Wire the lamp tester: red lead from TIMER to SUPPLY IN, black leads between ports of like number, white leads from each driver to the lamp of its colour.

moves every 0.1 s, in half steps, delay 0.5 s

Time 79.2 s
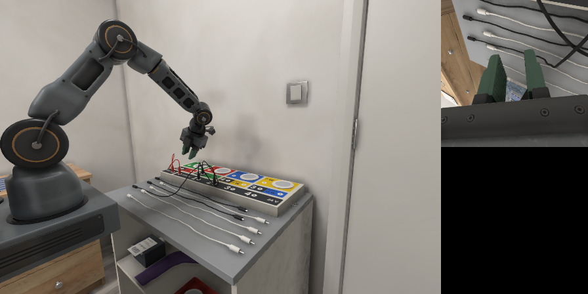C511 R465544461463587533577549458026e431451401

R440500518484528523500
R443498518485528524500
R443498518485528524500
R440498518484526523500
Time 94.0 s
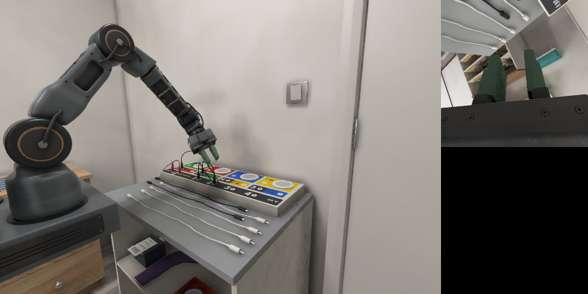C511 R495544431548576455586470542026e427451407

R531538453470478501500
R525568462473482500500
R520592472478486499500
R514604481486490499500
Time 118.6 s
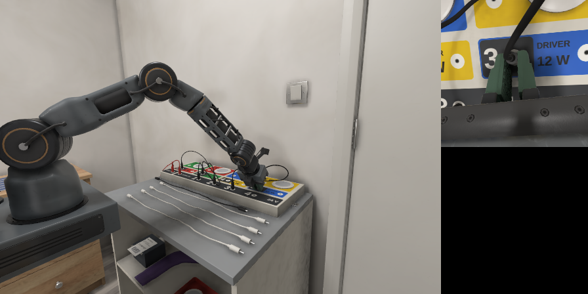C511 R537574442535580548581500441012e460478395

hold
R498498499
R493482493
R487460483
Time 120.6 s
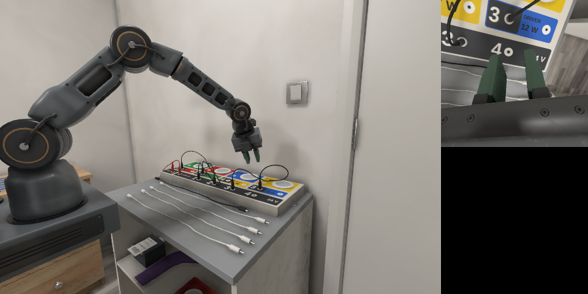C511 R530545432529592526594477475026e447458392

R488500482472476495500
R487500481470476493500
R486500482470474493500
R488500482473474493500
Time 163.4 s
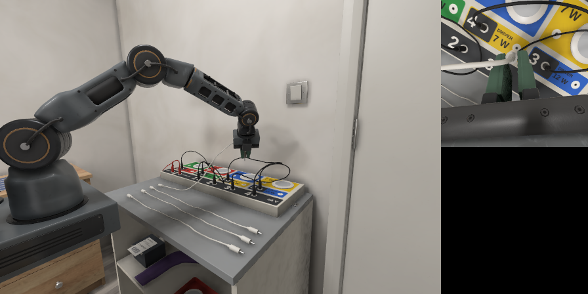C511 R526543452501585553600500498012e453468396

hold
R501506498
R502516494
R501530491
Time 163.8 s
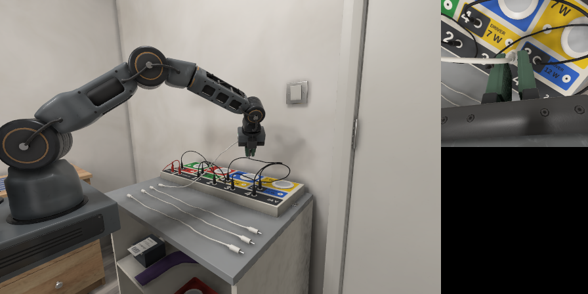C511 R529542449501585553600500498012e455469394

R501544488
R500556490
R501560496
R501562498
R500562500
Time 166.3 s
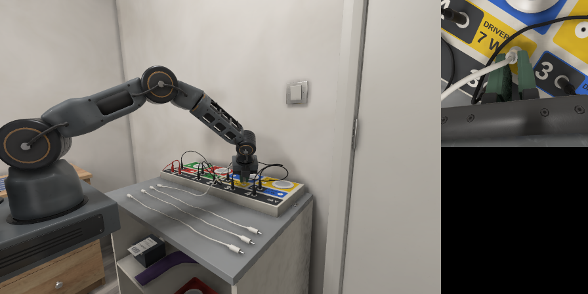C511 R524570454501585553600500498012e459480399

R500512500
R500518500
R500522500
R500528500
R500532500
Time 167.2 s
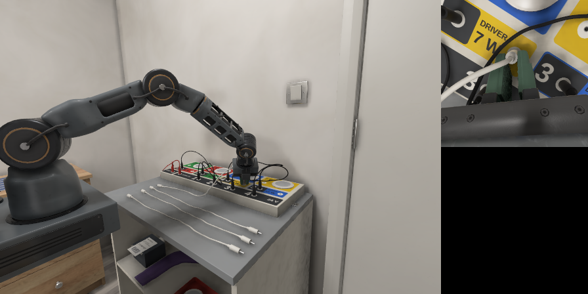C511 R524573454501584554600500499012e460482399

hold
hold
R501512498
R501500498
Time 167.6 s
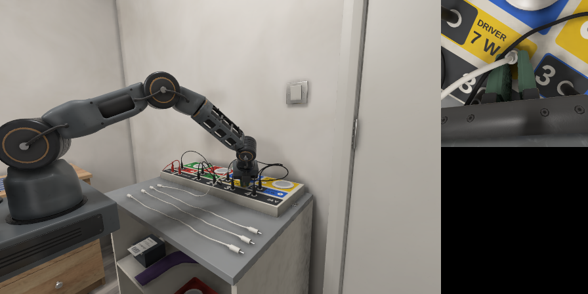C511 R524575454501584555600500499012e461484399

R501496498
hold
hold
R501496498500500500510
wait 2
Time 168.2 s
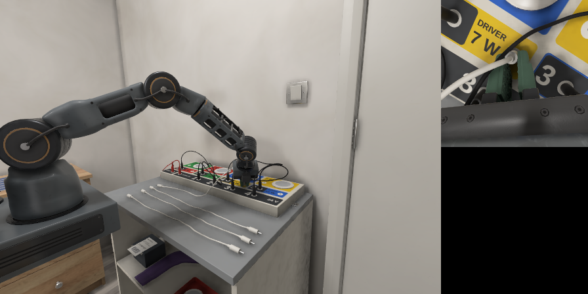C511 R524575454500584554600501499012e460483400

hold
hold
hold
R499492494
R499472484
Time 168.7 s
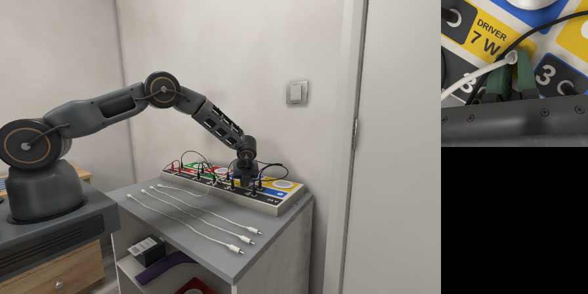C511 R524575454500585553600501499012e460483400

R499446474
R498422472499502502500
R496410478498506506500
R494410488496508509500
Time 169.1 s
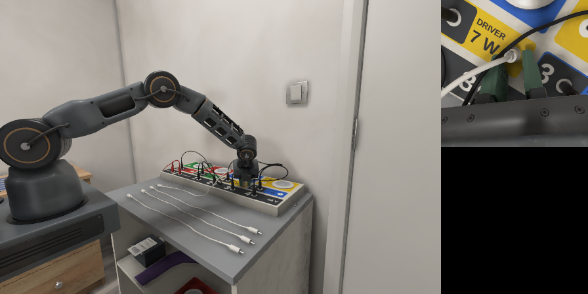C511 R524574453500585553600501498022e460483399

R487424501492512514500
R483438507489518519500
R474458508485522524500
R469480509486524527500
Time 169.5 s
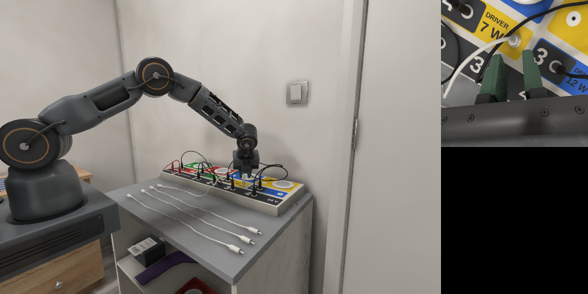C511 R524561449501585553600501497022e458475396

R462496512486524527500
R455502514486524527500
R448500517487524525500
R440500521486524527500
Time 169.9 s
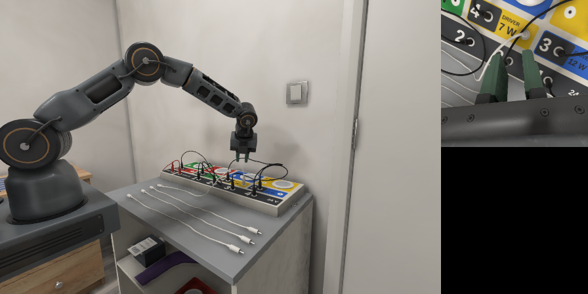C511 R521546448496588547598512486022e453467395

R438502522486524527504
R436502523486524527500
R435500522486524527500
R435500522486524527500
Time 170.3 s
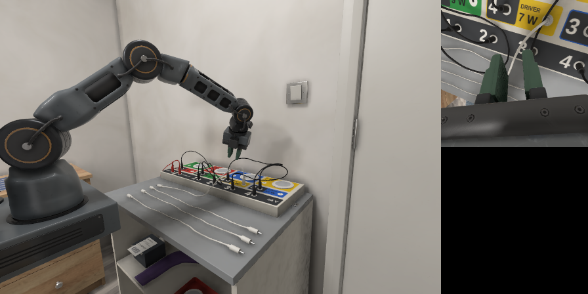C511 R512545451487591539590528467022e450465397

R436498523486524527500
R434500524486526527500
R434500524484526525500
R435498522486524527500
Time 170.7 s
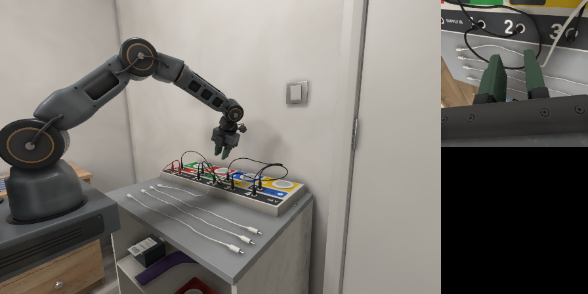C511 R499545456476591533576539448026e446462400

R436498523486524527500
R435498525486524527500
R435498525486524527500
R436498523486524527500
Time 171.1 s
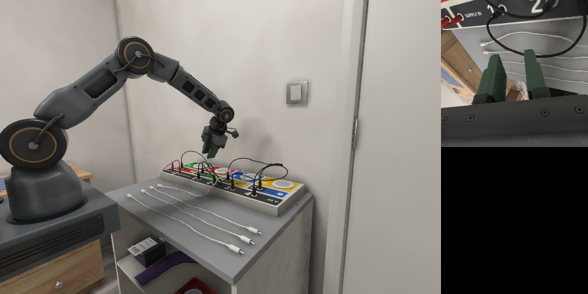C511 R485545460464589528557545431026e442460403

R436498523486524527500
R435498525486524527500
R435498525486524527500
R435498525486524527500
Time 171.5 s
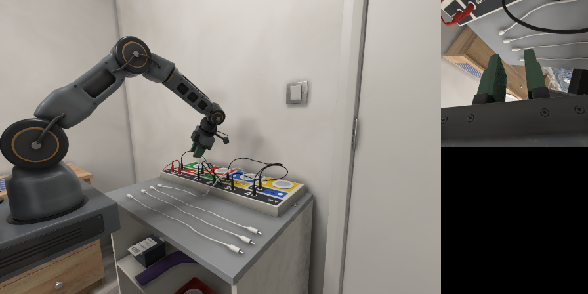C511 R472544465453584526535545418026e439459406

R435498525486524527500
R437498526487524525500
R438496524487526525500
R441496524486526527500
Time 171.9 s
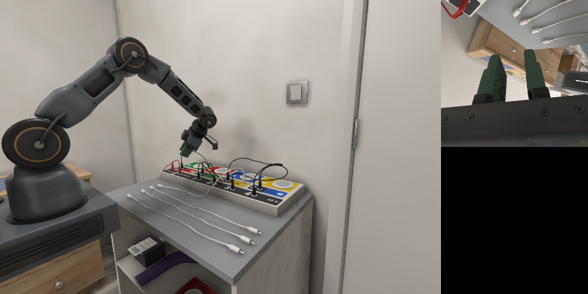C511 R458544470442577527511540409026e436458409

R446498520486524527500
R452502519486524527500
R458514517487524525500
R465536514487522525500
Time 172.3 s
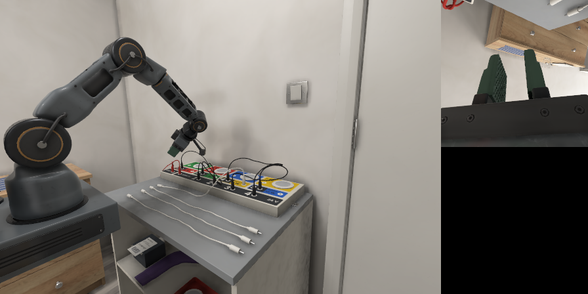C511 R444543476433568530488530405026e432458411

R473566513488520521500
R480592510490516517500
R485604507493510513500
R492606504498506506500
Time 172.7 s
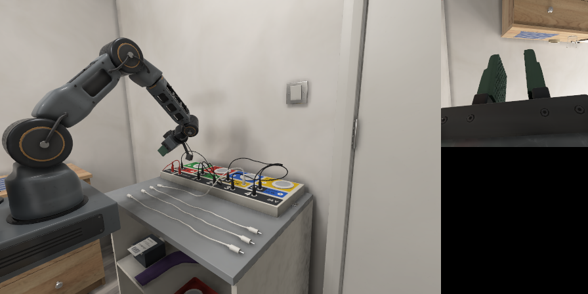C511 R433543480427559536466515407026e430457413

R496588502499504502500
R498562499
R500536500
hold
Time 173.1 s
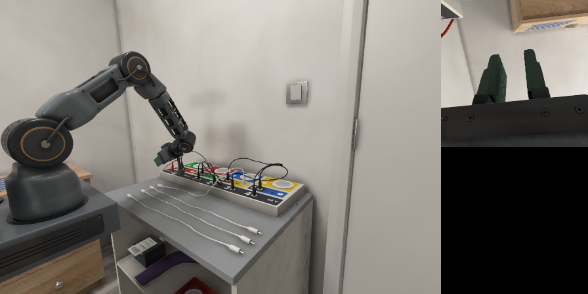C511 R428559483424551541453501412026e432465420

hold
hold
hold
R498506496500500500496
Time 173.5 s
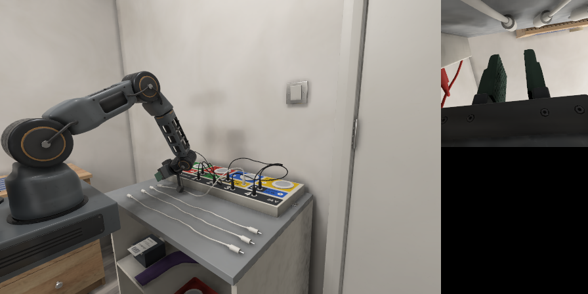C511 R427575483424550542451499413026e437477426

R497514493500498500500
R499524494
R500528497
R498526499
R500518500
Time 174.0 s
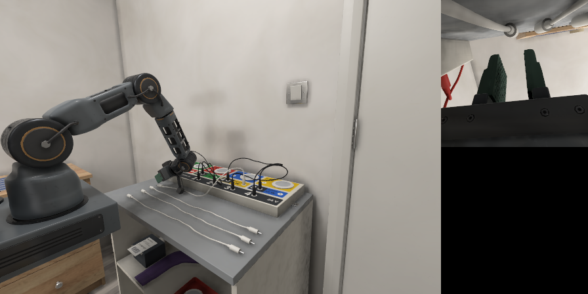C511 R427576483425550543451500413026e437479427

R500510500
hold
hold
R500500500500500500479
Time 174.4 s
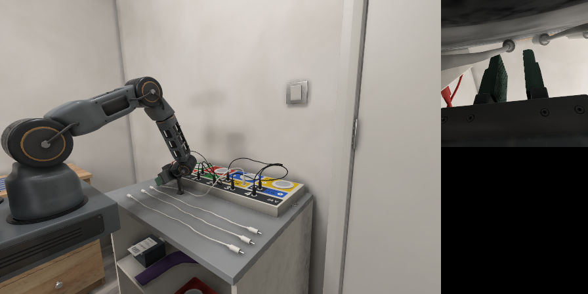C511 R427580482424550542452500413022e438482428

hold
hold
hold
hold
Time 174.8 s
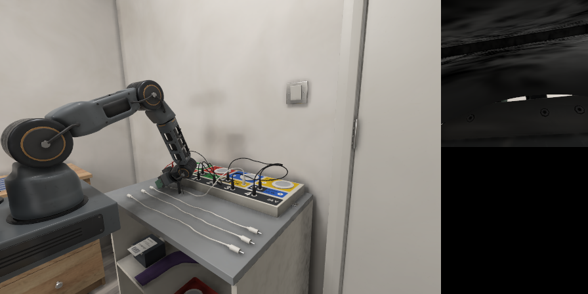C511 R427583482424550542451500413022e439484428

hold
hold
hold
R500480500
R500458500
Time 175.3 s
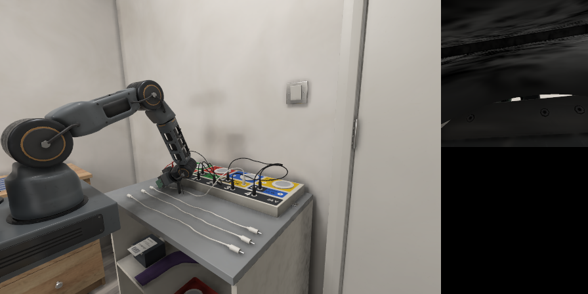C511 R427583482424550542451500413012e439484428

R501436498501498498500
R504426498501498498500
R515438496500496493500
R525460493502492487500
R537470493504488481500
R550466489506484475500
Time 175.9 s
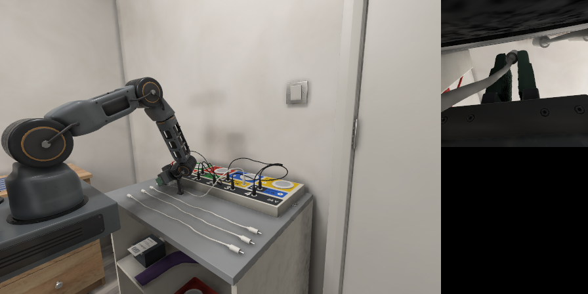C511 R427579482424550542451500413012e438481427

R563458484504482471500
R574452482505482469500
R584446482505482469500
R591440480505480469500
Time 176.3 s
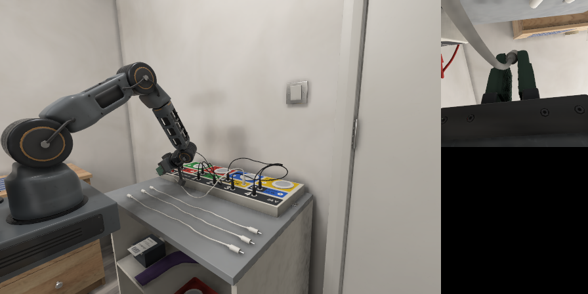C511 R429566481426554540454503411012e435471423

R594438479505482469500
R594436479505482469500
R596436480505482469500
R597436479505480469500
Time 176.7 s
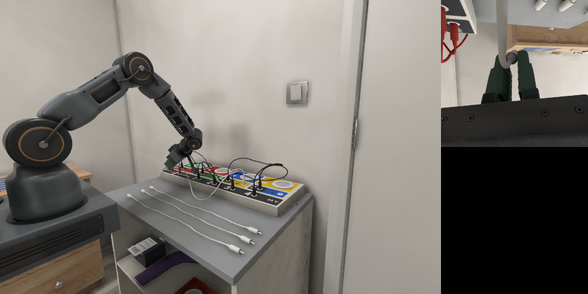C511 R442558478433566534467515407012e435465417

R596436480505480469500
R596436480505482469500
R596436480505482469500
R596438480505482469500
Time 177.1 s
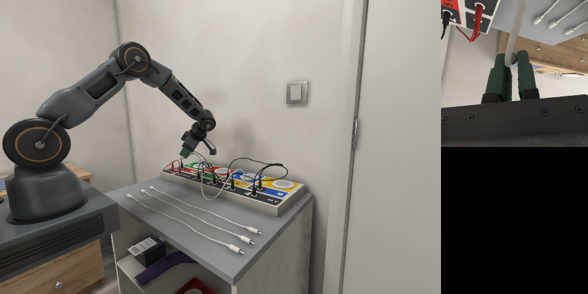C511 R462545474446579528485524404012e437460411

R596444480505482469500
R596450480505482469500
R597456481505482469500
R597464481505482469500
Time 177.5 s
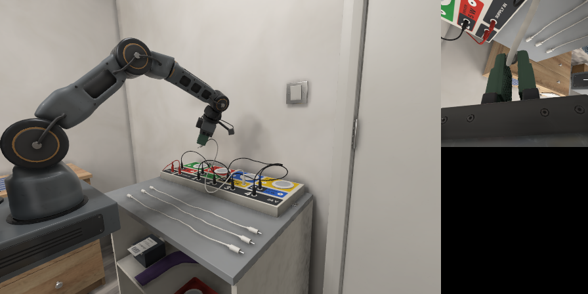C511 R482531470461588525504529404012e439460407

R597472481506482467500
R596480480506482467500
R589490483505482469500
R584506486505482469500
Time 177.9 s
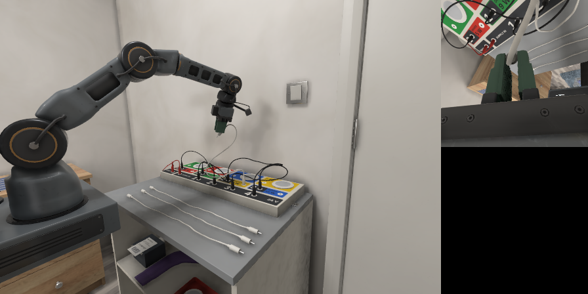C511 R502519465478594524524530407012e444463405

R574526489506480467500
R564544490506482467500
R549562494506482467500
R537580497505482469500
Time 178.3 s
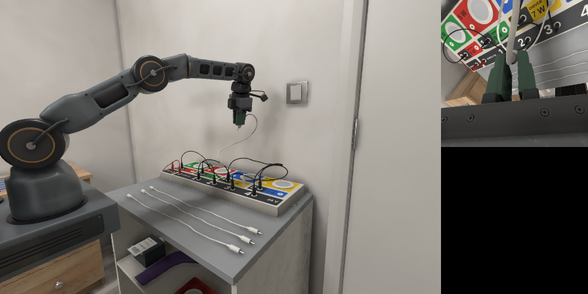C511 R523513461496596527542526413012e452473405

R524594498507482470500
R513602499505484472500
R504604501505488476500
R499604502503490482500
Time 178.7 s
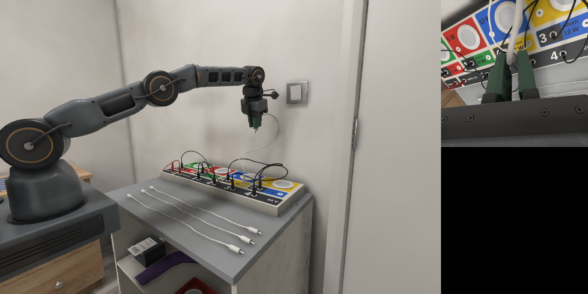C511 R539518459513594531559518421012e457481404

R499602502503494490500
R500596500502498494500
R500580500
R498562499
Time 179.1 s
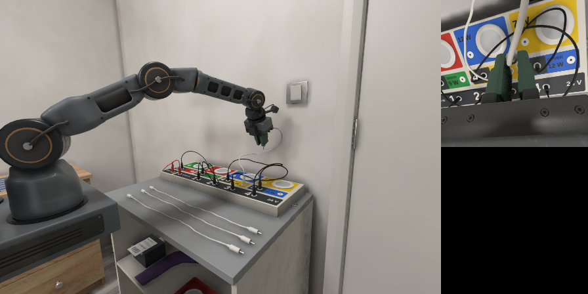C511 R545536458528588538571507430012e456476402

R498540499
R500526500
hold
R499504502
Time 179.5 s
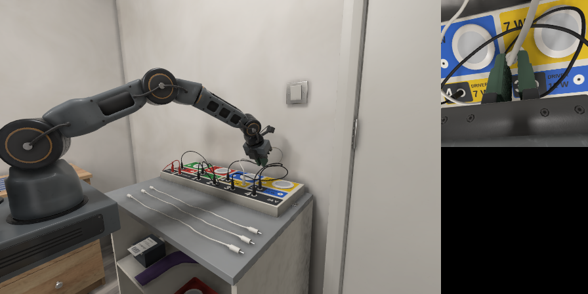C511 R545558458534585541575501434012e458482403

hold
hold
R501502498497498500500
R501506498
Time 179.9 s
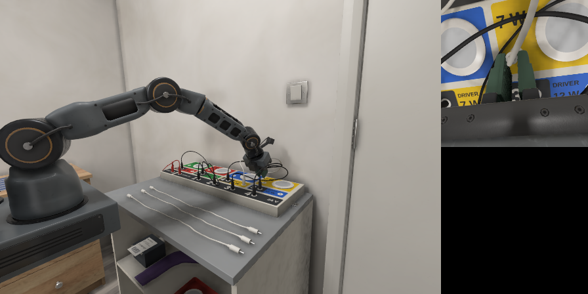C511 R545568458535584541575501434012e460487404

R500510500
R500510500
R500512500
R500514500
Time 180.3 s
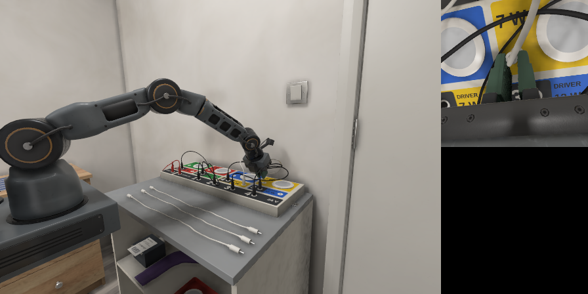C511 R545568458535584541575501434012e460487404

R500520500
R500522500
R500528500
R500530500
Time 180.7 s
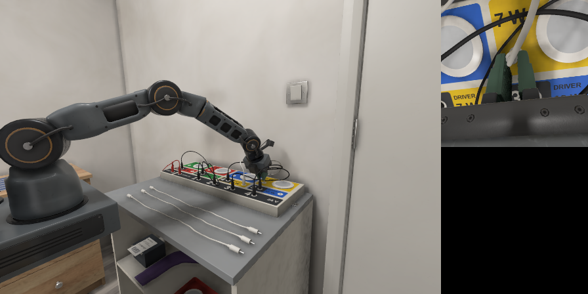C511 R545570458534585540576501435012e460488404

R498534499
R498536499
hold
hold
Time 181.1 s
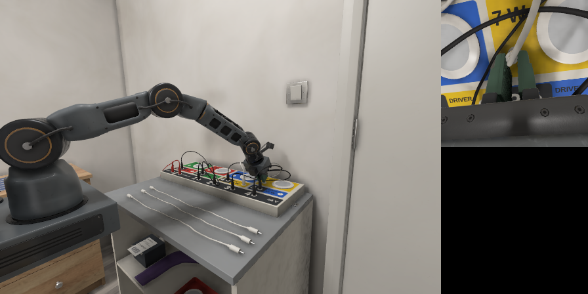C511 R545573458534585540576500435012e461490404

R498514496
R498500496
R498496496
hold
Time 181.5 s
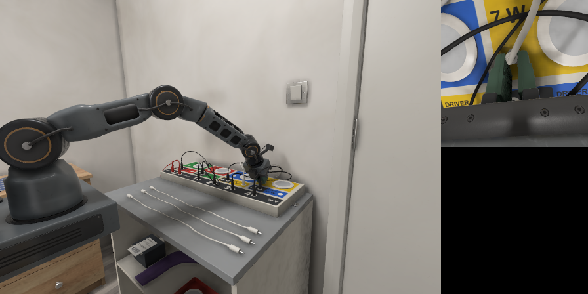C511 R545574458536584541576500435012e461492405

hold
R500496497500502500510
hold
hold
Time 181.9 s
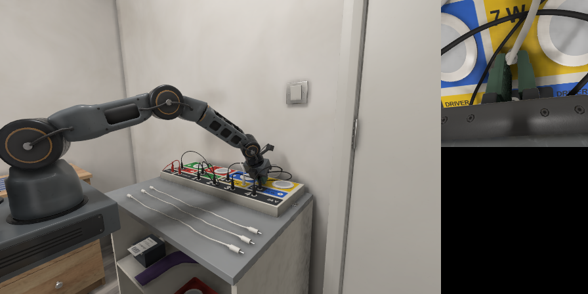C511 R545574458535585541576500435012e461491404

R498496499
hold
hold
R496490495
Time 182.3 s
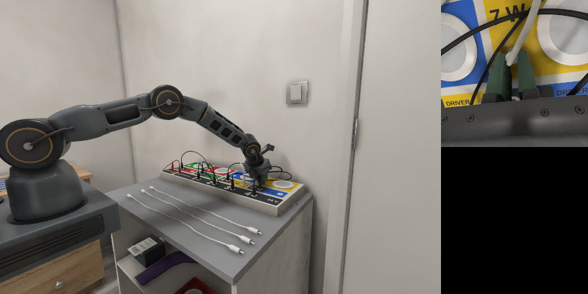C511 R545574458534585540575501434012e461491405

R489470487
R484444481
R481420479499500504500
R480406483499504509500
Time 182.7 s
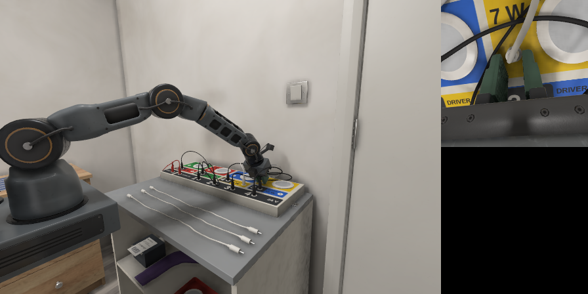C511 R545574458534585540575501434022e461490404

R481408492499510514500
R476424500499514522500
R466444505499518529500
R454466509497520532500
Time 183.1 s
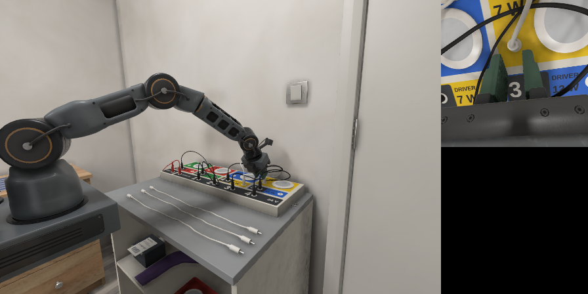C511 R542566455534585540575501434022e459484403

R443484511497522532500
R432498512498522533500
R421502514498522533500
R412504516497522535504
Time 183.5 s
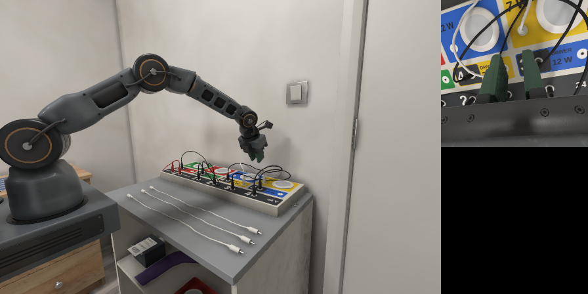C511 R537548454527589537569509428022e454472400

R407502516498522533500
R404500517498522533500
R403500519498522533500
R404500520498522533500
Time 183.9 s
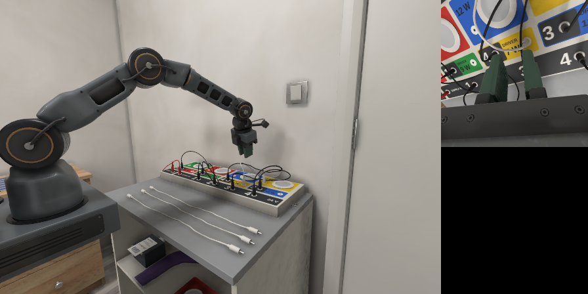C511 R525545456511594532553522418022e451468401

R403500519498522533500
R403498519497520535500
R406498518499522536500
R406498518500522534500
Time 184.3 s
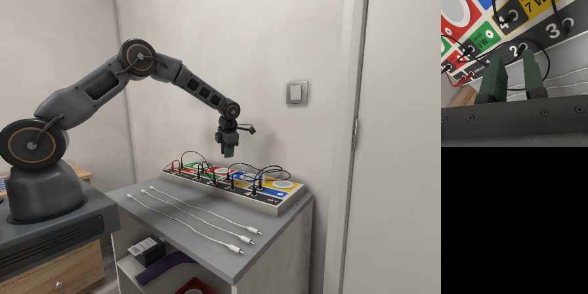C511 R505545459493595530532531410026e445462403

R404498520498522533500
R404498520498522533500
R406498521498522533500
R406498518498522533500
